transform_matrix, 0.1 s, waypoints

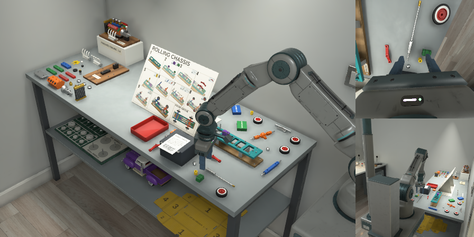R 616 89 67, 0 -3 -100, -35 94 -2, 58. Base. Camera -196 1053 1134, 58 -58 -57, -71 -71 0
matrix: -0.939 -0.345 -0.001 0.616 -0.345 0.938 -0.026 0.089 0.010 -0.024 -1.000 0.067; gripper: 0.058
base: 0.000 0.000 0.000

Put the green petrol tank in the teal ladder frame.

matrix: -0.986 -0.169 -0.004 0.608 -0.169 0.986 -0.006 0.118 0.005 -0.005 -1.000 0.061
